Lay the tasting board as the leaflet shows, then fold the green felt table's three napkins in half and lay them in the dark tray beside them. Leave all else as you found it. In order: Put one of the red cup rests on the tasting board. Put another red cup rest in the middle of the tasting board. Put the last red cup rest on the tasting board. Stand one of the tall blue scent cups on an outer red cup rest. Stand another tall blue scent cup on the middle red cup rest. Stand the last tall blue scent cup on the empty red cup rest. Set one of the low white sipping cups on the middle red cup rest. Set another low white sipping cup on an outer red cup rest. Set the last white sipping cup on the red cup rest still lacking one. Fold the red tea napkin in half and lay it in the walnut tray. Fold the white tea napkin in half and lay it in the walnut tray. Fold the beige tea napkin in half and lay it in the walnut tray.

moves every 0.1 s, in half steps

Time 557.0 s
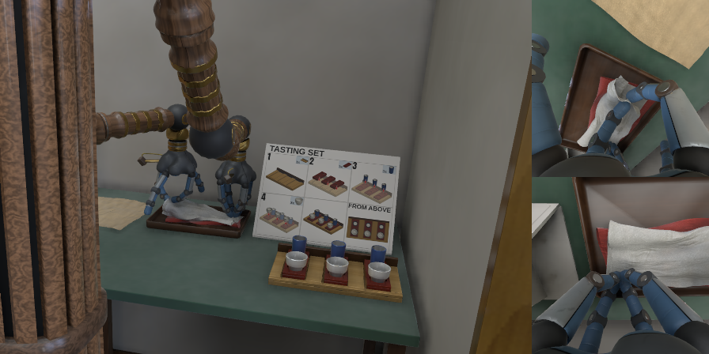C517 R484650640500600500443500582000t500492679i511500680m500507681r489500680e473565536 L438644633500600500412500548000t500528669i639500661m500510661r361500661e371564553

Lt500491504m500487510
Lt500491504m500490506
Lt500489501m500492503
Lt500486497m500492503
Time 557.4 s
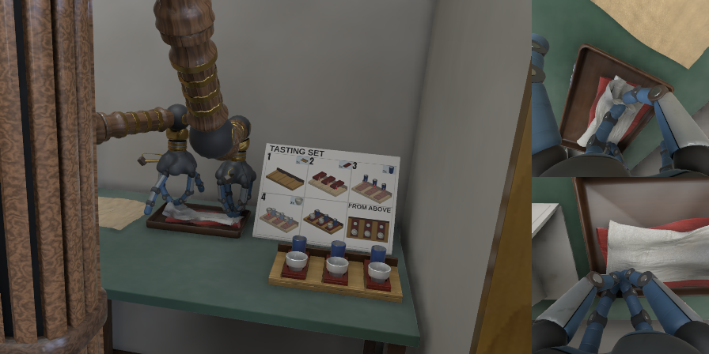C517 R484650640500600500443500582000t500492679i511500680m500507681r489500680e473565536 L437644633500600499412500548000t500518673i639500661m500499669r361500661e372564553

Lt500489497m500490504
Lt500493499m500490504
Lt500498502m500490504
Lt500502504m500489504
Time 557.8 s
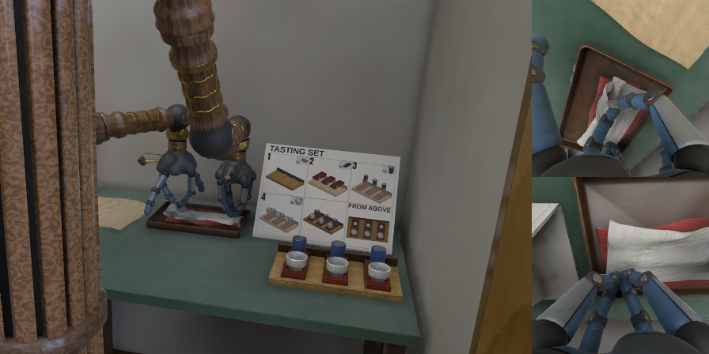C517 R484650640500600500443500582000t500492679i511500680m500507681r489500680e473565536 L437644633500600499412500548003t500509673i639500661m500486674r361500661e372564553

Lt500504505m500489504
Lt500505504m500489503
Lm500491503
hold
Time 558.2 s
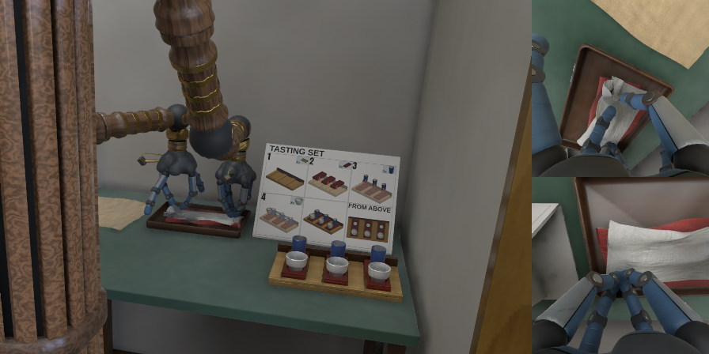C517 R484650640500600500443500582000t500492679i511500680m500507681r489500680e473565536 L437644633500600499412500548021t500514678i639500661m500474678r361500661e372564553

hold
L496498498
L494496499m500499500
L492496499502500499500
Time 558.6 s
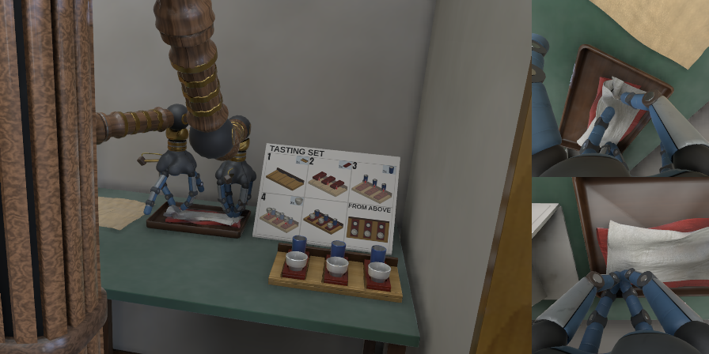C517 R484650640500600500443500582000t500492679i511500680m500507681r489500680e473565536 L437644633500600500412500548024t500515679i639500661m500471679r361500661e371564553

L488498502
L487498503
L487498503500498500500
L489502499
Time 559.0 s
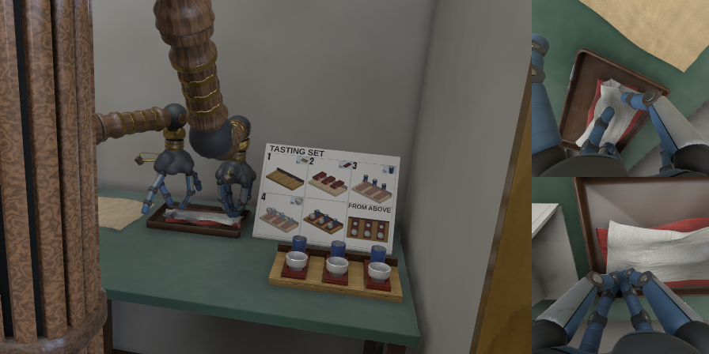C517 R484650640500600500443500582000t500492679i511500680m500507681r489500680e473565536 L435644634500600500412500547025t500515679i639500661m500470679r361500661e370565552

L491506495
L495506494
L498506494
L499504496
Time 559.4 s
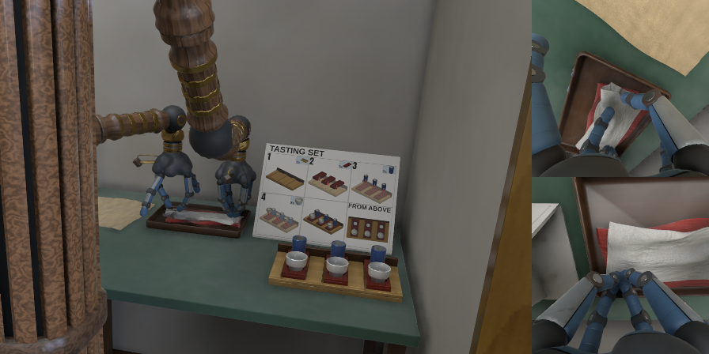C517 R484650640500600500443500582000t500492679i511500680m500507681r489500680e473565536 L434645633500600500412500547025t500515679i639500661m500470679r361500661e369565551

L499502496
L499500496502500499500
hold
hold
